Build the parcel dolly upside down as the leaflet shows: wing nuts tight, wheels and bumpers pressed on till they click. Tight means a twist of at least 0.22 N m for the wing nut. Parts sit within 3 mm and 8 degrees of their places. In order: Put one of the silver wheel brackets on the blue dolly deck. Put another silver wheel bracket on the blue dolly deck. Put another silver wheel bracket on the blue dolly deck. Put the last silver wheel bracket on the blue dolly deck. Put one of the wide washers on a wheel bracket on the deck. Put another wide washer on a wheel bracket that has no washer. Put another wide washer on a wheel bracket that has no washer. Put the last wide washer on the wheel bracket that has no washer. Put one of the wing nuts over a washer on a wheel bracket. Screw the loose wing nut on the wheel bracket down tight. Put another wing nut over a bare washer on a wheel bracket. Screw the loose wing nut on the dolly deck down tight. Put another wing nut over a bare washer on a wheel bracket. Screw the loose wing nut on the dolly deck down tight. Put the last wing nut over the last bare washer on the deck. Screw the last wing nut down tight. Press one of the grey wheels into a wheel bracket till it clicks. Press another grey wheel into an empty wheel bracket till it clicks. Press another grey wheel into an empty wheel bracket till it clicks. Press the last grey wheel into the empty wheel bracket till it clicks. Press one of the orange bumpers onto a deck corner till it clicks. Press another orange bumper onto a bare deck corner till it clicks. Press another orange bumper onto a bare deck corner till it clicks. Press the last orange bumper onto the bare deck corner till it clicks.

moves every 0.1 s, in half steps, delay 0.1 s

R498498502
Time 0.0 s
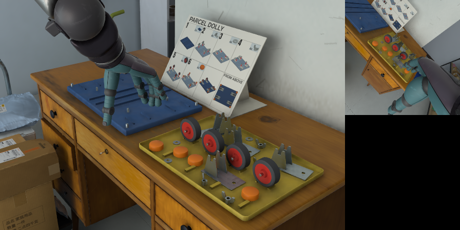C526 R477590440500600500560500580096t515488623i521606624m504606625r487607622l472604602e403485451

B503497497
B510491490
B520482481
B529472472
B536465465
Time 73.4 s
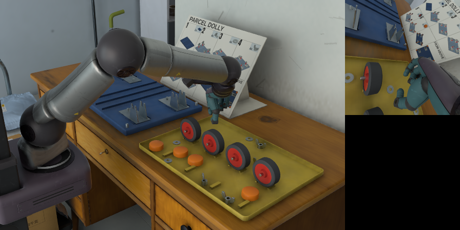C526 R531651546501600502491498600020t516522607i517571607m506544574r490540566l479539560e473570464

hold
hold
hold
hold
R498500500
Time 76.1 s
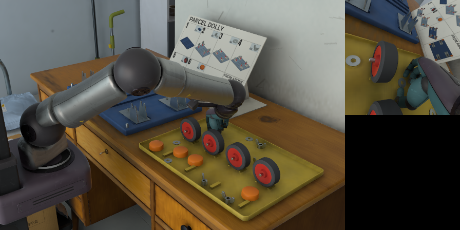C526 R531666545499600502485498599015t517526606i517567607m506544574r490540566l479539560e480579463

Rt500502500
Rt500502500i500495500
Rt500503500i500495500
Ri500498500
R498502498t500502499i500498499m500500499r500500499l500500499
Rt501503498i501497498m500500497r500500497l500500497
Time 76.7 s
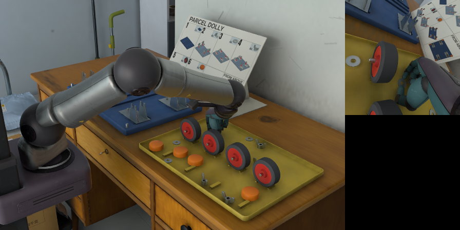C526 R531666545499600502484498599009t517529607i518562608m506544574r490540566l479539560e480579463

R498502500i501496498
Rm500500497r500500497l500500497
Rt500502499m500500497r500500497
R498500500m500500497r500500497l501501498
Rm500500497r500500497l501501498
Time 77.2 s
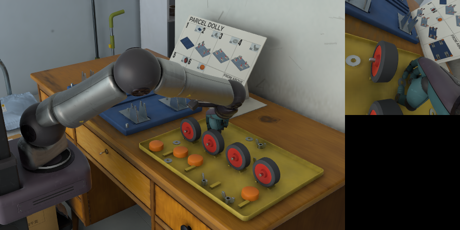C526 R531666545499600502485498599009t518530606i518563608m506544569r490540562l479539556e480579463

hold
Rm500500497r500501498l500500498
R498494500
R498478500
R496454501m500501499r499501499l500501499
R490420503
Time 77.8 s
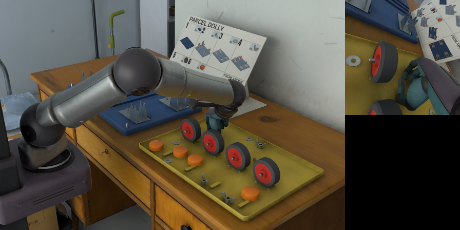C526 R531665545499600502484498599009t518530607i518563608m506544565r491541559l479540553e480578463

R481394507500502498500
R463382517500504500500
R444382529500508500500
R422398540500510500500
R402418549500512500500
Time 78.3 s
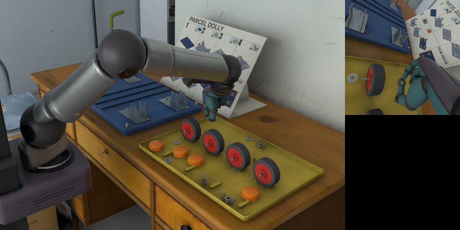C526 R527646547500600503487497599009t518530607i518563608m506545564r490542558l478541552e471568464

R387444557500514502500
R379464562500514502500
R374482564500516502500
R372492565500516500500
R372498565500516500500
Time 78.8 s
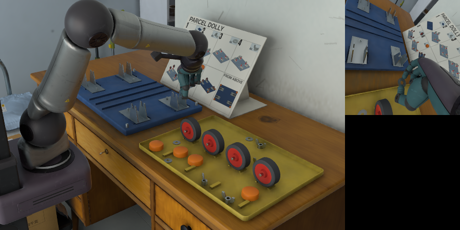C526 R506634559500600502496498600009t518530607i518563608m506545564r490542558l478541552e454554469

R372502565500516500500
R374508564500516502500
R375518562500516502500
R379534560500516502500
R387552557500514500500
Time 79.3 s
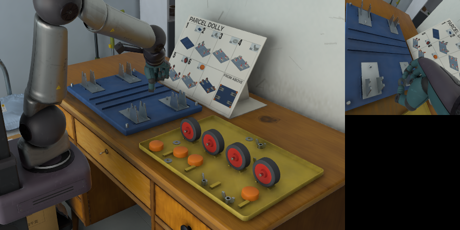C526 R481635572500600502507498600009t518530607i518563608m506545564r490542558l478541552e437544479

R407574548500512500500e502494547
R426588536502510500500e541504542
R450590524e561512539
R470580514
R485556506
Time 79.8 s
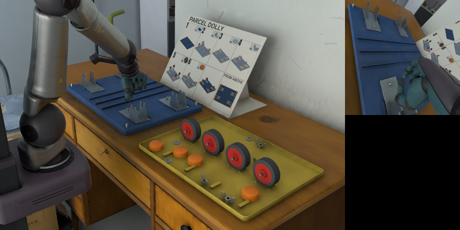C526 R463649581500600502515498599009t518530607i518563608m506545564r490542558l478541552e437543488

hold
hold
R498504498
hold
hold
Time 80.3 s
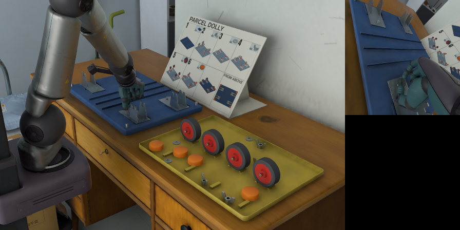C526 R461656582500600502516498599009t518530607i518563608m506545564r490542558l478541552e443544492

hold
R500500498
R501502496
R501506496
R501510496
R500514498
R500516498
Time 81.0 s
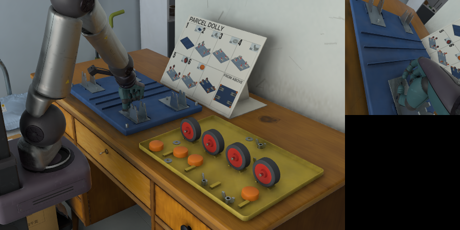C526 R461657582500600502516498599009t518530607i518563608m506545564r490542558l478541552e444545492

R500516498
R498514498
R498512498
hold
R500498498
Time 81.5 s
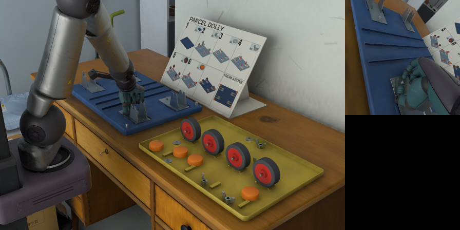C526 R461660582500600502516498599009t518530607i518563608m506545564r490542558l478541552e446546494

hold
hold
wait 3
Rt499502498r500501499
R498496498t499501499i500498499
Rt500499500i500501500r500499500
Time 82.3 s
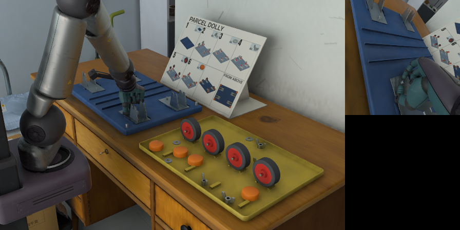C526 R461660582500600502516498599009t517530607i518563608m506545564r490542557l478541552e446546493

Rt500497501i500503500r500499501
Rt500495501i500505500
Rt500495500i499506500m500499504r500500502l500499502
Rt500497499m500500506l500500503
Rm500499507r500499506l500499503
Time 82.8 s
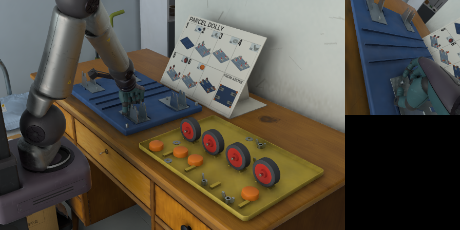C526 R461660582500600502516498599017t517524607i517569608m506544567r490541559l478541553e446545493

Rm500500505
Rm500500503r500500504l501498503
R500498498m500500502r500500502l501499503
Rr500500502
Rl500500502
hold
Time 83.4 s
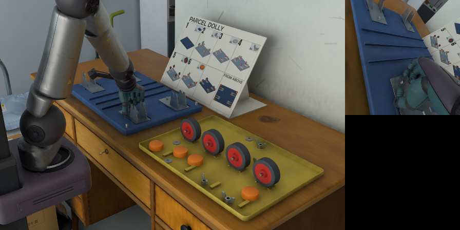C526 R461660582500600502516498599018t517524606i517570608m506543574r490540566l479539559e446545493

hold
R502476498
R503452496
R510422489500496500500e434482463
R514404484500494500500e412478462
R526400471500486500500e410482466
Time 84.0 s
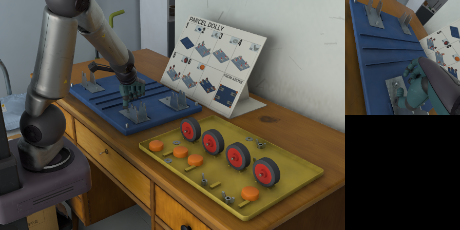C526 R462652581500600502515498599018t517524606i517570608m506543574r490540566l479539559e441544490

R540402461500478500500e430490466
R554416445500470502500e476502454
R572436431500462502500e524516439
R584458417500456502500e565528426
R589478407500452500500e583538422
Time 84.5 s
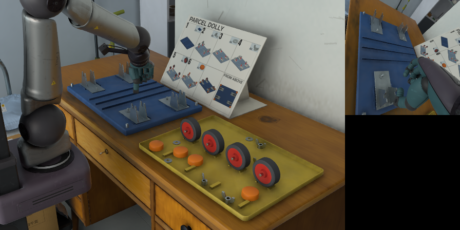C526 R472635572499600502497498600018t517524606i517570608m506543574r490540566l479539559e430542481

R586490401500452500500
R578498398500452500500
R569500392500452500500
R557502389498450500500
R548502383498450500500
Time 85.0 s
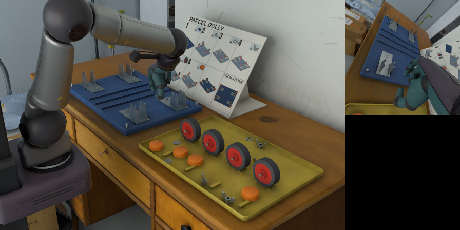C526 R488633553499600503465497594018t517524606i517570608m506543574r490540566l479539559e446551466

R536502380498450500500
R527504374500452500500
R519508371500452500500
R513524375500454500500
R510550382498456500500
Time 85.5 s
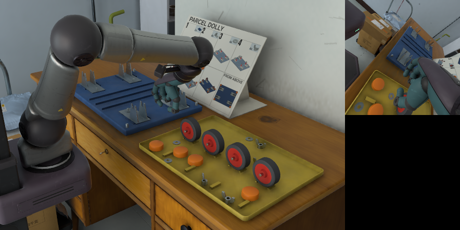C526 R495634528499600503436497577018t517524606i517570608m506543574r490540566l479539559e452559454

R508578398498462502500
R506600422498470502500
R503608448498480500500
R500598472498488500500
R498576486
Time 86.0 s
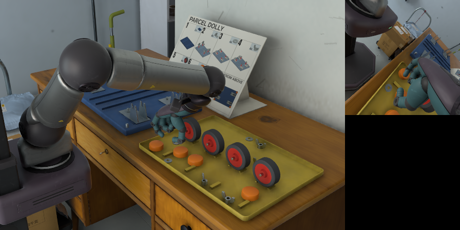C526 R496651511498600502421497561018t517524606i517570608m506543574r490540566l479539559e457569446

R497546495
hold
hold
R498500500
hold
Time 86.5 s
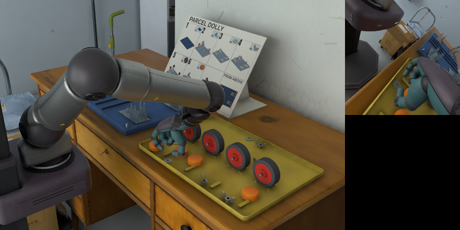C526 R496658510498600501420498560018t517524606i517570608m506543574r490540566l479539559e460573444

hold
R498508502
R498516502
R498528502502498500500
R500534502
R500534502
R498528502
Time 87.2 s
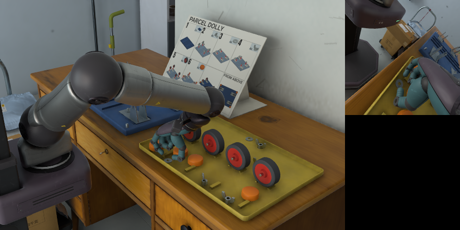C526 R496663510497600502419497559018t517524606i517570608m506543574r490540566l479539559e462575444

R498518502
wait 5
Rt499501500
hold
R498500502
Ri500500499
hold
Rt500500501
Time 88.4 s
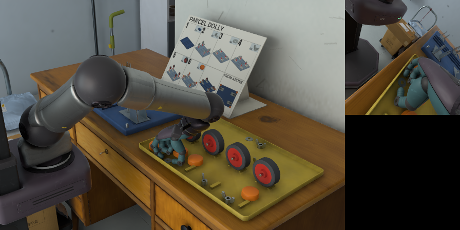C526 R496666511498600502419497559017t516525606i517570607m506543574r490540566l479539559e464577444

Ri500500501
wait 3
Rt501505500i501495500
hold
R498502500i501495500
Ri500495500
Ri500495500
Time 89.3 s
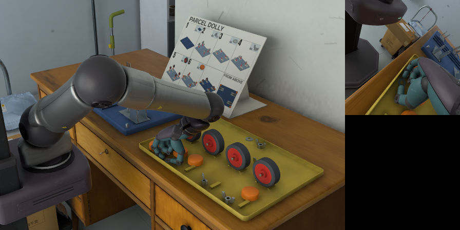C526 R496666511498600502419497559010t517529606i518564608m506543574r490540566l479539559e464577444

R498500500i500497500
Rt500500499i500498499r500500499
Rt500502498i500497498m500500497r500500497l501500498
hold
R500500500t500504499i501495498m500500497r500500497l501500497
Rm500500497r500500497
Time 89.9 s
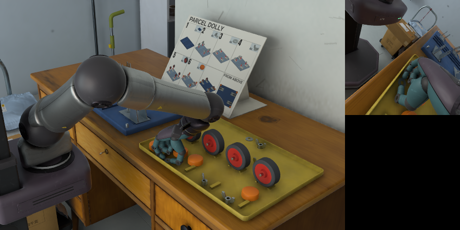C526 R496666511498600502419497559009t517529606i518563608m506544572r490540564l479539558e464577444

Rm500500497r500500497l500500497
Rm500500497r500500497
hold
Ri501494498m500500497r500501498l500501498
R498488502
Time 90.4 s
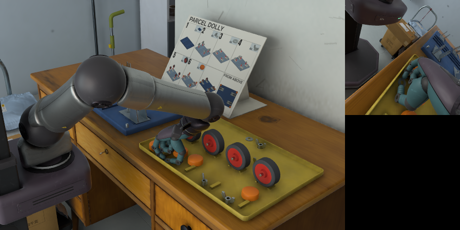C526 R496666511498600502419497559008t518530607i518563608m506544567r490540560l479539554e464577444

R498466502
R496438516500504500500m500501499r500501499l500501499
R495414540500510498500
R490410571500516498500
R487418599500524500500
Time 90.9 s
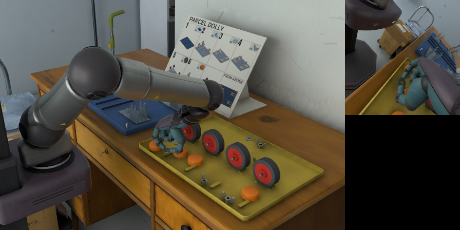C526 R496656514498600502421497561009t518530607i518562609m506544565r490541558l478541552e461573445

R484436621500528500500
R482454635500532500500
R481468641500534500500
R480478645500534500500
R482484645502536500500
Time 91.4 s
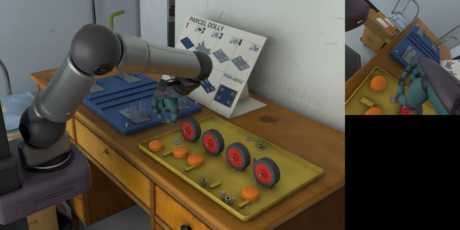C526 R493645539499600501435498576009t518530607i518562609m506545565r490541558l478541552e461564456

R482490645502536500500
R480494645502536500500
R478498646502536500500
R472500646502538498500
R467500643502540498500
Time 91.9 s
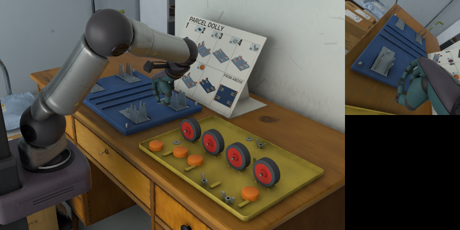C526 R490644568498600501455498589009t518530607i518562609m506545565r490541558l478541552e465560471

R459500640500542498500
R451500637500544498500
R442498633502546498500
R432498628502548498500
R421500619502550498500
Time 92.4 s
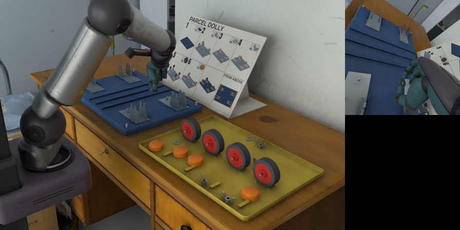C526 R481644595499600501483499598009t518530607i518562609m506545565r490541558l478541552e463554491

R413500607502550498500
R405498592502550498500e400466595
R398496579502550498500e394470581
R392496566502550498500e392476570
R386496555502550498500e393482560
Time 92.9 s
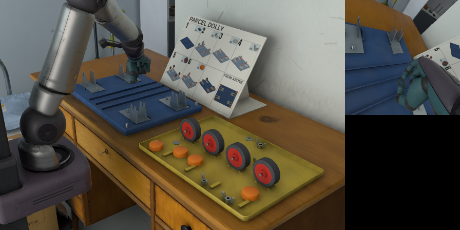C526 R463645615500600501517499599009t518530607i518562609m506545565r490541558l478541552e447547512

R381500546502548498500e400488553
R381504542504548501500e408496552
R381514542504550501500e416504557
R383530543504548499500e418514568
R392546538502544498500e423522574
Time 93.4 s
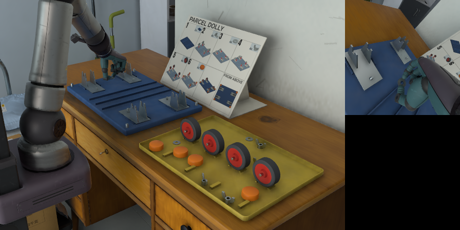C526 R440646625500600501547499588009t518530607i518562609m506545565r490541558l478541552e428545523

R420556527502532498500
R448554515502522498500
R475540507
hold
hold
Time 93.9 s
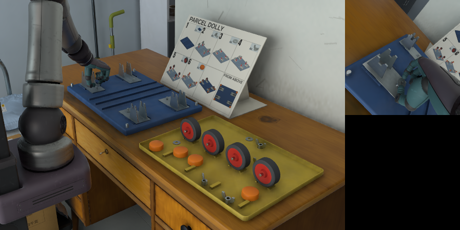C526 R427656629501600502563497578009t518530607i518562609m506545565r490541558l478541552e417549535

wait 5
R501496496
hold
hold
hold
hold
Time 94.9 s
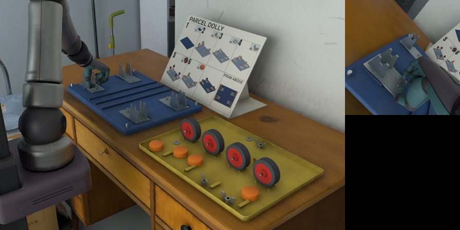C526 R427656629501600502563497578009t518530607i518562609m506545565r490541558l478541552e416550536

R499500496
hold
R499504496
R501508496
R501512496
R498512498
R498514498
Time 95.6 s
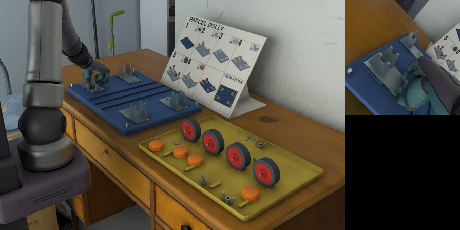C526 R427658629501600503563497578009t518530607i518562609m506545565r490541558l478541552e416550536

R498514498
R500512498
hold
R501504496
hold
R500498498
hold
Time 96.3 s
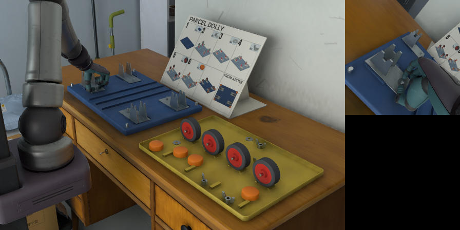C526 R427660629501600503563497578009t518530607i518562608m506545565r490541558l478541552e415551538

hold
hold
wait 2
R501498496t499502499i500497499
R501496496t500500499i500499500
Rt500498500i500502500
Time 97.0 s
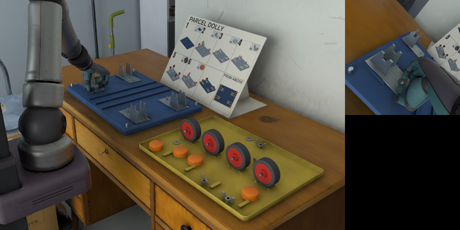C526 R427660629501600502563497578009t517530607i518562609m506545565r490541558l478541552e416551538

R500496498t500495500i500505500
Rt499494500i499508499m500499502r500500502l500500502
Rt499497500i499505499m500499505
Rt500499500m500499507r500497504l501498505
Rm500500506r500498504
